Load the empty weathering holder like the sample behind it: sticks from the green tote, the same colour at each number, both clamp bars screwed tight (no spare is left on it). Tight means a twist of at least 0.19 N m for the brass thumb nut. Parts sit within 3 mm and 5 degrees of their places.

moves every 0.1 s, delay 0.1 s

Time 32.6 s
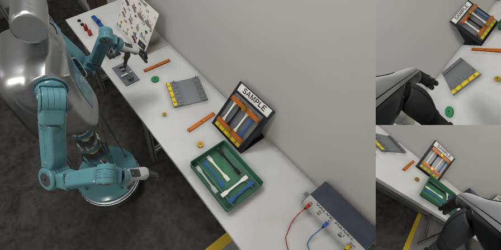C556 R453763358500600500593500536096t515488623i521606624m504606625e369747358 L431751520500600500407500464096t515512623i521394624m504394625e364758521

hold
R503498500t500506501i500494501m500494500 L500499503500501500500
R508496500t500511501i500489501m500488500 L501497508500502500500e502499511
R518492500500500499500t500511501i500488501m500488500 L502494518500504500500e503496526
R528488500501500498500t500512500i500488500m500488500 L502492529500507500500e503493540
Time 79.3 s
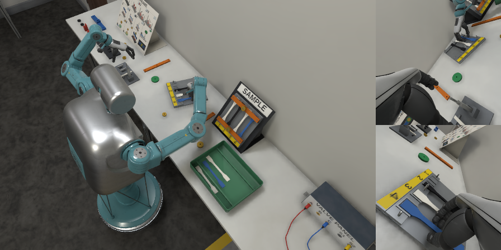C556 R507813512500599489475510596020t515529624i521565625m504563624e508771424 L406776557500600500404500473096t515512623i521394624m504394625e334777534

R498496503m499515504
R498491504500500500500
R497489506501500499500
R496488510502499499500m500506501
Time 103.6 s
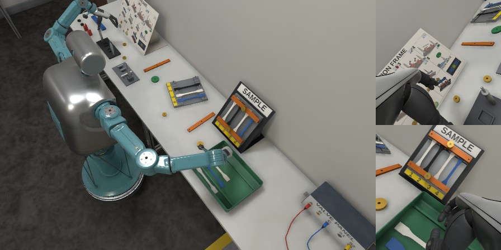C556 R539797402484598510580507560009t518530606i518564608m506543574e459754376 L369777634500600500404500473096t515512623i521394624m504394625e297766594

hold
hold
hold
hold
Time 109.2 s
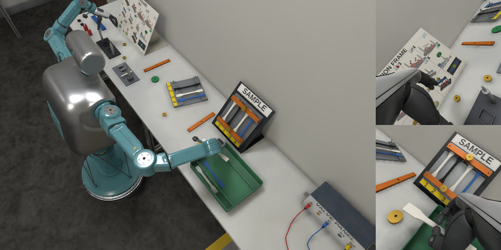C556 R532798421482598508569507572000t518535607i519556608m506543569e458754375 L370776634500600500404500472096t515512623i521394624m504394625e298766594

R484504555501487500500
R484504555502487500500
R484504555502487501500
R484503555501487501500
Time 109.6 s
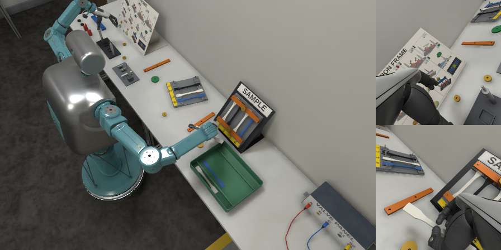C556 R525800444481598506555506584000t518535607i519556608m506543569e464756380 L370776634500600500404500472096t515512623i521394624m504394625e298766594

R484503555501487500500e520502521
R484503555501487500500e519503523
R484503554502487500500e520504526
R484505554501487501500
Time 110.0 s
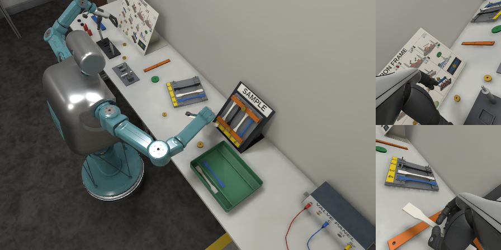C556 R518801467479598503538505593000t518535607i519556608m506543569e472758390 L370776634500600500404500472096t515512623i521394624m504394625e298766594

R484503555501487500500
R484503555501487500500
R484503555502488500500
R484504555502488500500
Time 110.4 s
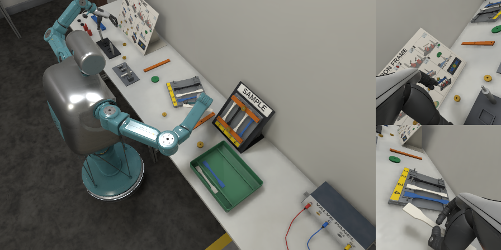C556 R512802487479598501522504598000t518535607i519556608m506543569e479760402 L370776634500600500404500472096t515512623i521394624m504394625e298766594

R484504555501487500500
R484504555501487500500
R484503555501487500500e508501551
R483503555501487500500e504500553
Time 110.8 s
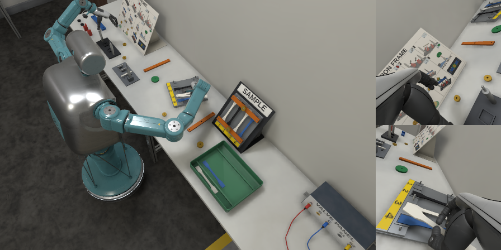C556 R505804513478598498501503600000t518535607i519556608m506543569e485763426 L370776634500600500404500472096t515512623i521394624m504394625e298766594

R484503555501487500500e499502556
R484504554501488500500e495502557
R485503549501489500500
R487502542501490499500
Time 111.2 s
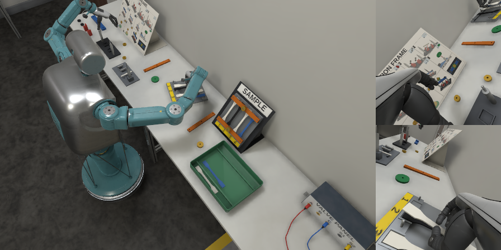C556 R498806535478597495483502598000t518535607i519556608m506543569e484763451 L370777634500600500404500472096t515512623i521394624m504394625e298766594

R491501530501493499500
R495501519501496500500
R498500509
hold
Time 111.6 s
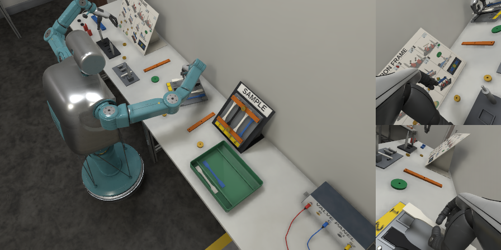C556 R495806544479597494475501597000t518535607i519556608m506543569e480763462 L370776634500600500404500472096t515512623i521394624m504394625e298766594

R500500500500500499500
hold
hold
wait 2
R501500499
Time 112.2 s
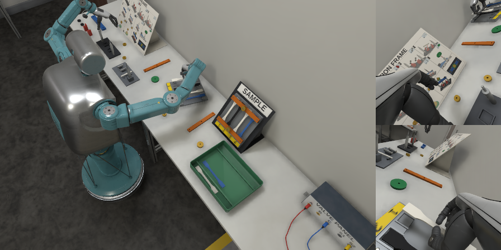C556 R495806544479598494475501597000t518535607i519556608m506543569e480763462 L370776634500600500404500472096t515512623i521394624m504394625e298766594

hold
hold
hold
R500504500
R500508500499499499500
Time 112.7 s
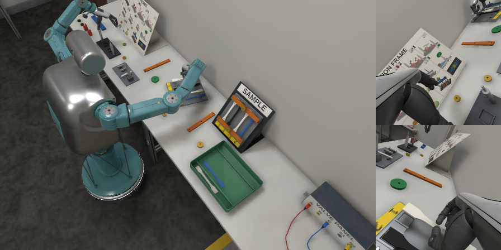C556 R496806544479598494475501597000t518535607i519556608m506543569e480763462 L370776634500600500404500472096t515512623i521394624m504394625e298766594

R501512501498499499500
R501515501498499499500
R500516501498499499500
R500515500499499499500
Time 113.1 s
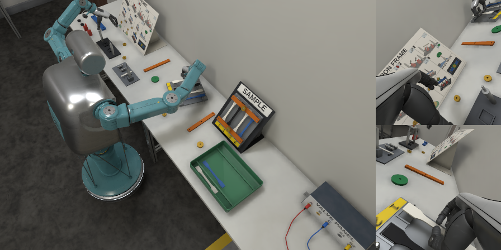C556 R496811544481598491474503597000t518535607i519556608m506543569e479765464 L370776634500600500404500472096t515512623i521394624m504394625e298766594

R499511500
R499508500
R499504500
R499502499
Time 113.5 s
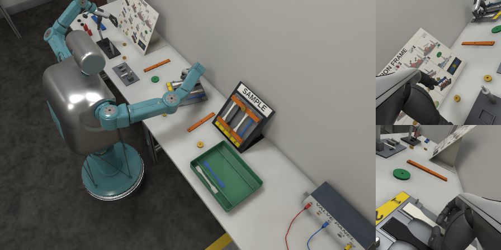C556 R496816544481598491473504596000t518535607i519556608m506543569e479767464 L370776634500600500404500472096t515512623i521394624m504394625e298766594

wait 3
Rt500501499i500499499
Rt500500501i500499500
Rt500499500i500501500
R500501500t500498500i500502500
Rt500497501i500503500
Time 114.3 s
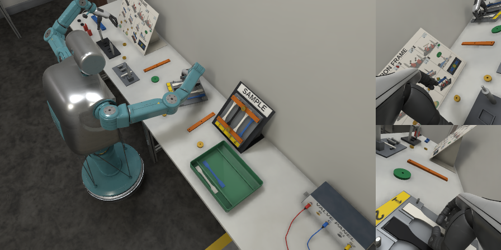C556 R495816544481598491473504596001t518534606i519557608m506543569e479767464 L370776634500600500404500472096t515512623i521394624m504394625e298766594

Rt500496500i500503500
Rt500498500i499504500m500500502
Rt500500499m500500504
Rt500501500m500500504
